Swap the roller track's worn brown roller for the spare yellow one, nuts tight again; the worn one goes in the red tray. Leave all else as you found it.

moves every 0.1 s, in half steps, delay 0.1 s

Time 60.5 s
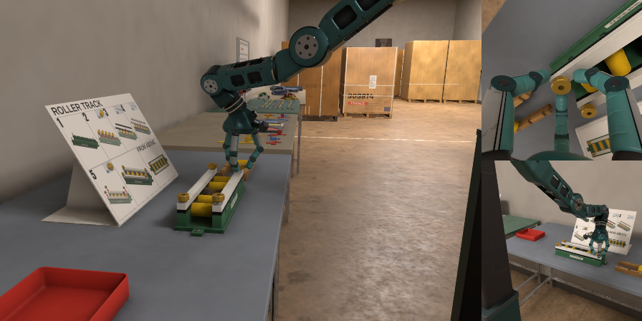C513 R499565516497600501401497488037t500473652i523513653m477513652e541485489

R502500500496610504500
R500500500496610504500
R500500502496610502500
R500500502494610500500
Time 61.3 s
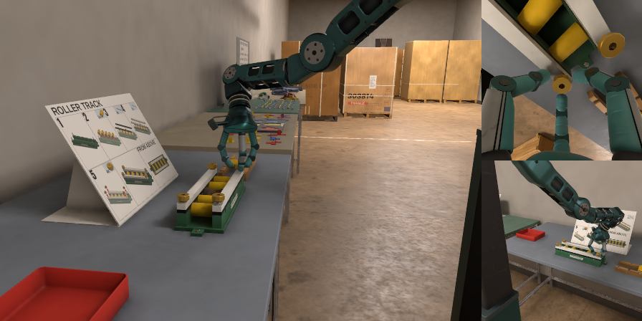C513 R499564517499600501495499600037t500473652i523514653m476514652e552491497

R502500500498610500500
R502500500500610500500
R500500498500610502500
R500502498502610502500
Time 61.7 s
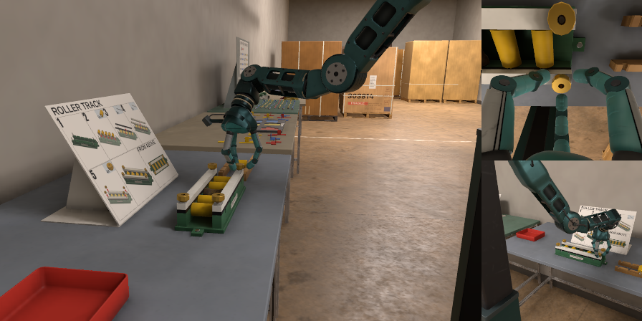C513 R499564517501600500570499572037t500473652i523514653m476514652e564503490

R502502498502610500500
R502500498502608500500
R500500500502598500500
R498500500502560502500
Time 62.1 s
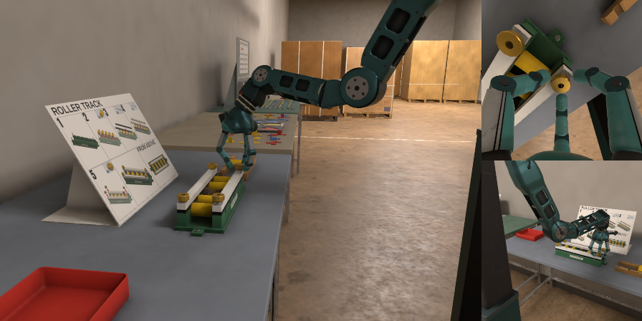C513 R500564517501600500600499499037t500473652i523514653m476514652e573510481

hold
R500500500500502500500
hold
Rt500503500i497498500m502499500
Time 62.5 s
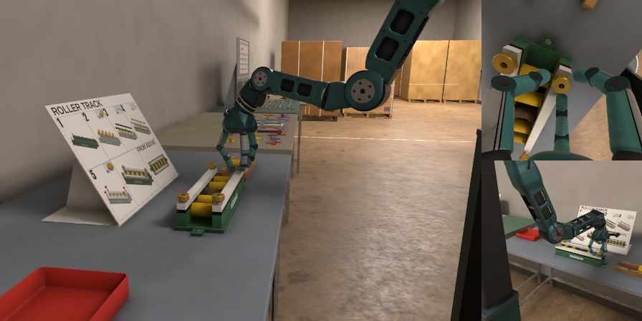C513 R499564517499600500596501472037t500473652i523514653m476514652e574511479

Rt500504500i495497500m504498500
Rt500504500
Rt500504500i496497500m504498500
Rt500504500m504498500
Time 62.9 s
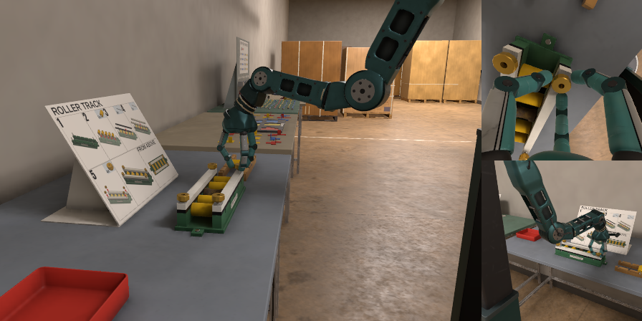C513 R499564517499600500596500473030t500477652i520511653m479512652e574511479

Rt500501499i497498498m502499499
Rt500506497i491495495m507496496
Rt500507496i489494494m509495495
R500500500500490500500t500506498i491495496m507496497
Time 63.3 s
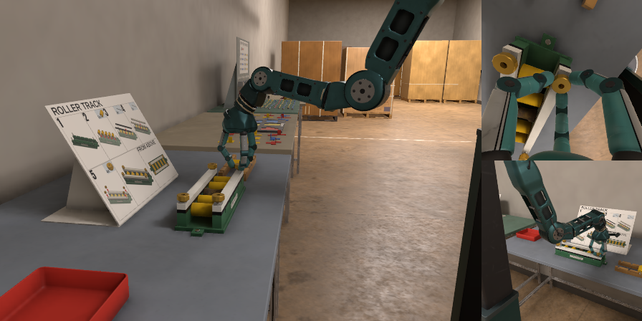C513 R499564517500600500596500473024t500479652i517510652m483510651e574511479

R500500500500452498500t500507497i489494495m508495496
R500500500500414498500t500509496i487492493m510494495
R500500500500394500500t500510496m511494495
R500498500498388502500t500511495i485491492m512493494
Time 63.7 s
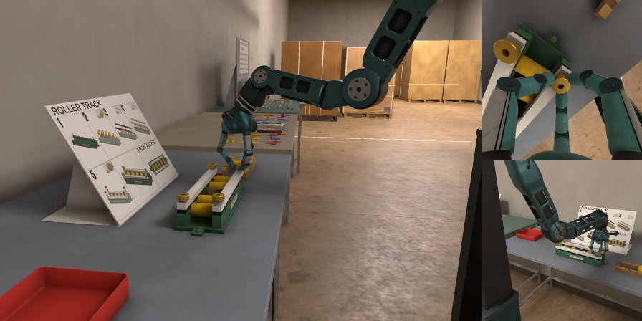C513 R499565517501600500600499505022t500480651i517510651m484509650e572509482

R500500500498388500500t500513494i483490490m514492492
R500500500500386500500t500514494i482489490m515491492
R500498498500386500500
R500498498500386500500
